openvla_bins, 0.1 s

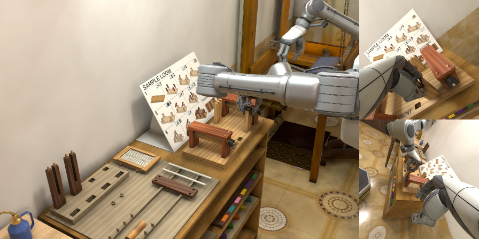R 486 -262 1759, 3 86 51, -88 26 -40, 43, tips 14 21 134, 25 80 136, 7 80 135, -11 43 71. L 283 -34 1638, -5 85 53, 85 31 -42, 15, tips 16 -33 135, 26 -65 136, 7 -65 136, -11 -47 60. Base. Camera 1678, -2 -86 -51

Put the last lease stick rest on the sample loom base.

128 128 128 128 128 128 106 128 128 128 128 128 128 128 128 128 128 128 128 120 122 116 129 128 128 57 128 129 128 128 126 128 128 126 128 128 128 130 128 128 128
